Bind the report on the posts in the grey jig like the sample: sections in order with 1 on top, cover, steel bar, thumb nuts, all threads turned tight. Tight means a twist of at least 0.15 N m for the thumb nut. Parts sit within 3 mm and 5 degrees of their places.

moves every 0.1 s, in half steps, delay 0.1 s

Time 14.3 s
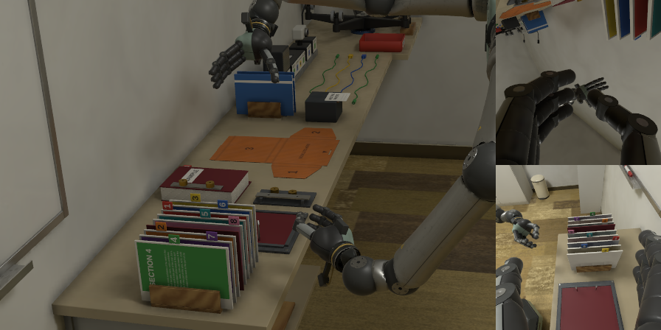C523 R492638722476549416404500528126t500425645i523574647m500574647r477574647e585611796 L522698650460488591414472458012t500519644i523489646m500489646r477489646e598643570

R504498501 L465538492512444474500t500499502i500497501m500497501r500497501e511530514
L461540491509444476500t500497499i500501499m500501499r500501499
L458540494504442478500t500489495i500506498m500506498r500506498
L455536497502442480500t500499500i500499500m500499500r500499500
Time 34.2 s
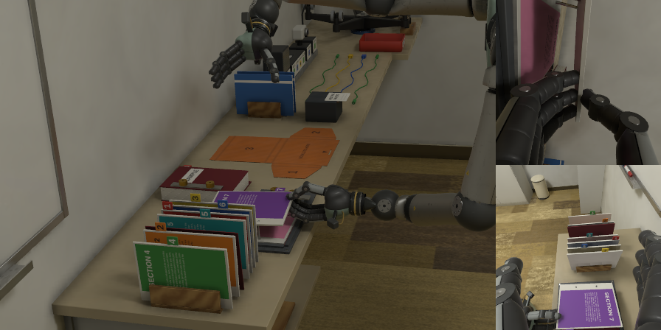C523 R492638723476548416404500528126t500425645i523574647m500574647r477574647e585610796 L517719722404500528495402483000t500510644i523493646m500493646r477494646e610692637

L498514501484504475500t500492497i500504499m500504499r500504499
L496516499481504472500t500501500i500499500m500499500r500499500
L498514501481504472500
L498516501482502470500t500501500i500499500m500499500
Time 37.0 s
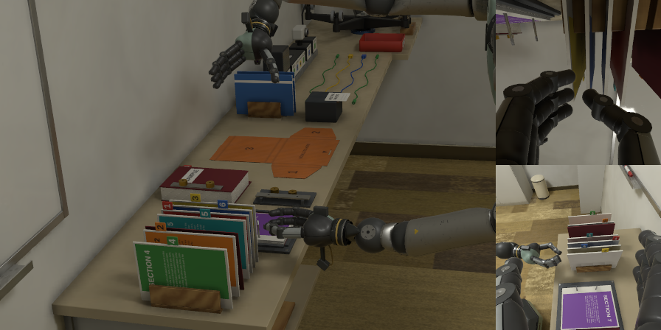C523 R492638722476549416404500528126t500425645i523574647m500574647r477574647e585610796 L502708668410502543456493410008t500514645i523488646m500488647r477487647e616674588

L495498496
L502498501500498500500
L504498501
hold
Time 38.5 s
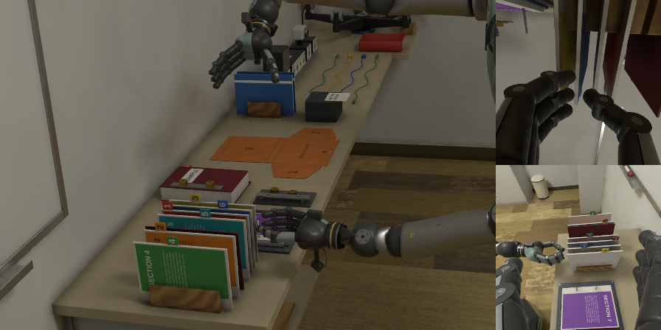C523 R492638722476549416404500528126t500425645i523574647m500574647r477574647e585610796 L499708667409500542458500409009t500515645i523488646m500488647r477487647e615675590

L468496518
L478498510
hold
hold
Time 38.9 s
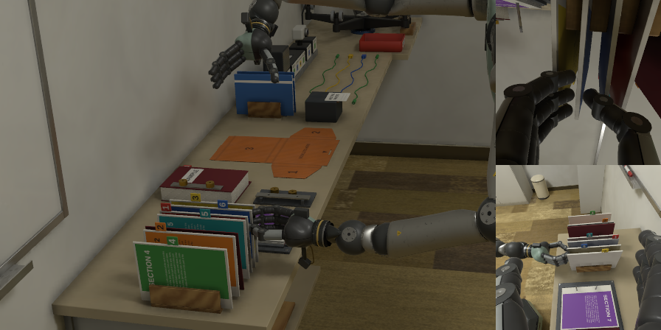C523 R492638723476549416404500528126t500425645i523574647m500574647r477574647e585610796 L492708671409500542458502409008t500514645i523488646m500488647r477487646e611678595

Lt500498500i500501500m500502500r500502500
Lt500494500i500504500m500505500r500505500
hold
Lt500494500i500504500m500505500r500505500
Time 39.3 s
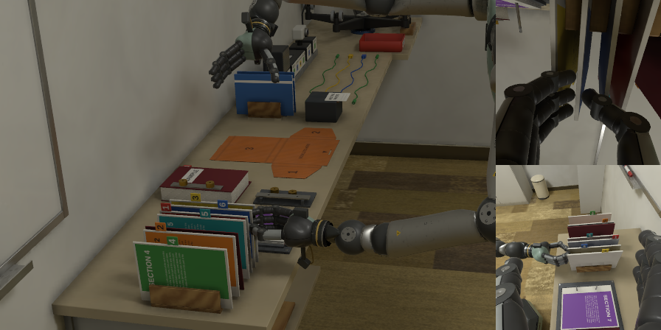C523 R492638722476549416404500528126t500425645i523574647m500574647r477574647e585610796 L492708671409500542458502409005t500512645i523489646m500489647r477489647e611678595

Lt500500499i500499500m500500499r500505500
Lt500488494i500506498m500507497r500506498
Lt500477486i500512494m500513494r500511494
Lt500468480i500517492m500517492r500515492
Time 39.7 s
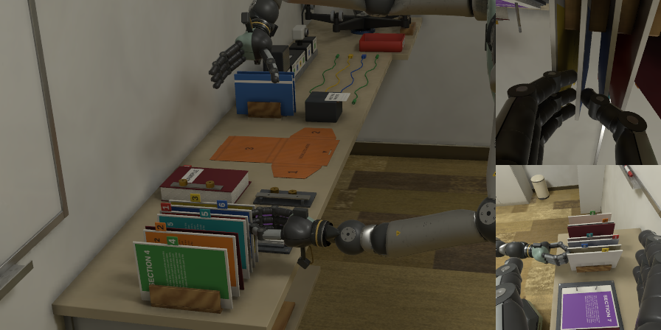C523 R492638722476549416404500528126t500425645i523574647m500574647r477574647e585610796 L492708671409500542458502409002t500511645i523490647m500491647r477492647e611678595

Lr500515492
Lt500471481
L502498501m500517492
hold
hold
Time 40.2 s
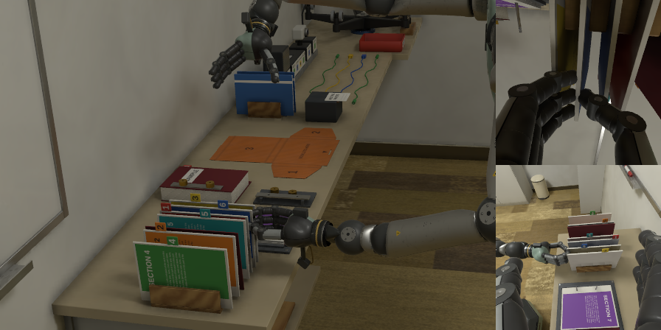C523 R492638722476549416404500528126t500425645i523574647m500574647r477574647e585610796 L492708671409500542458502409000t500508644i523491646m500492646r477492646e611678595

hold
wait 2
L502464501
L502428501501500502500
L502398499
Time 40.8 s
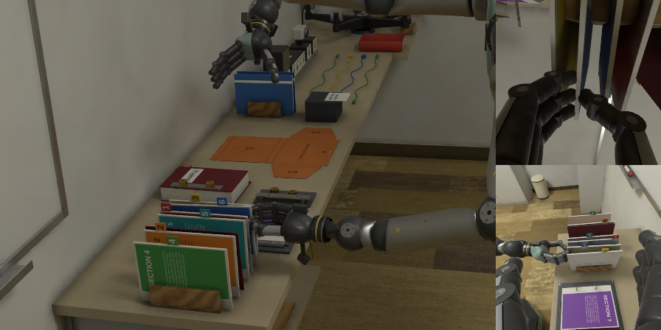C523 R492638722476549416404500528126t500425645i523574647m500574647r477574647e585611796 L492703671409500542458502409000t500508644i523491646m500492646r477492646e611677593

L504380499501500504500
L504370501e481458459
L506374502503500505500e479460465
L506376502502500507500
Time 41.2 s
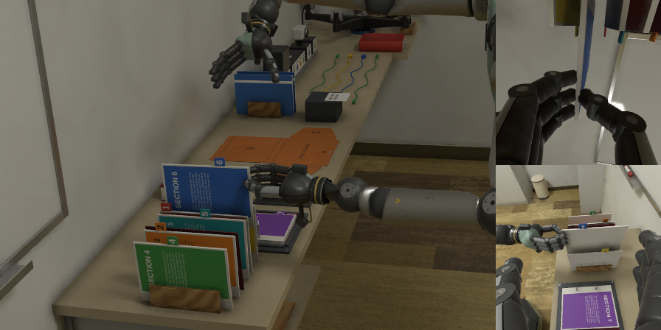C523 R492638722476549416404500528126t500425645i523574647m500574647r477574647e585611796 L493678670409498542458501409000t500508644i523491646m500492646r477492646e609669584

L511388512498500508500
L526424545480496513500
L544468577461494520500
L553506597450494523500
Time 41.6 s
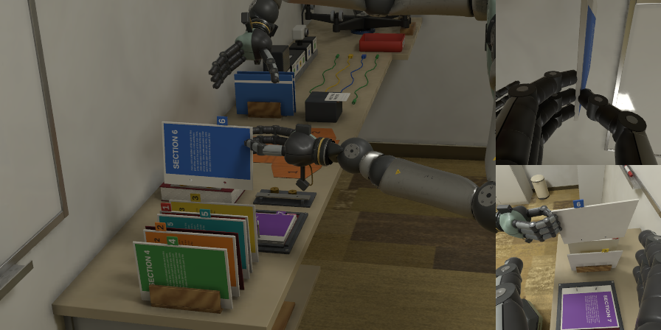C523 R492638722476549416404500528126t500425645i523574647m500574647r477574647e585610796 L497659676409496541460490409000t500508644i523491646m500492646r477492646e605664581

L551534598447494524500
L546558591446494522500t500472483r500516492
L542574585444492521500
L538582578442492521500
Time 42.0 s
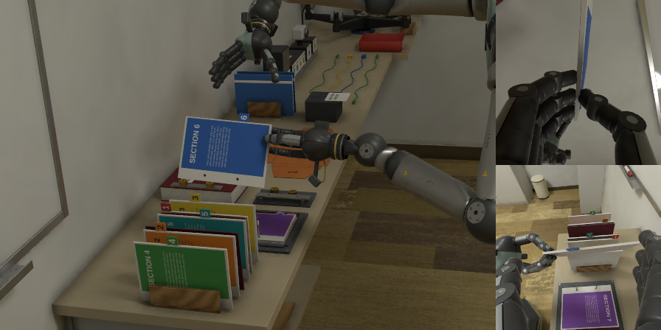C523 R492638723476549416404500528126t500425645i523574647m500574647r477574647e585610796 L506668696407497538469449420000t500508644i523491646m500492646r477492646e607679599

L536586571442494519500
L534592568442494519500
L532596563444494519500
L529598556444494519500
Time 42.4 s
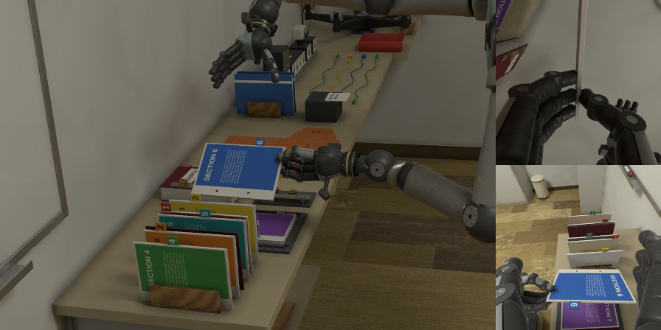C523 R492638723476549416404500528126t500425645i523574647m500574647r477574647e585610796 L513688711406499533482417447000t500509645i523492646m500492646r477493646e610688617

L525598549445494517500
L517582534456494514500
L510564522469496512500
L505532510486498506500
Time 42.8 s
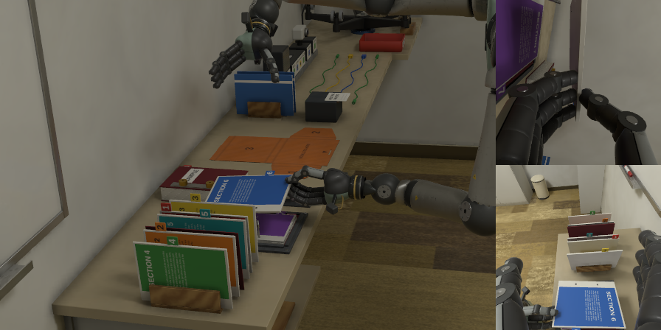C523 R492638723476548416404500528126t500425645i523574647m500574647r477574647e585610796 L517708721404499529495402479000t500509645i523492646m500492646r477493646e613692632

L502510501
Lt500471481m500516493
hold
hold
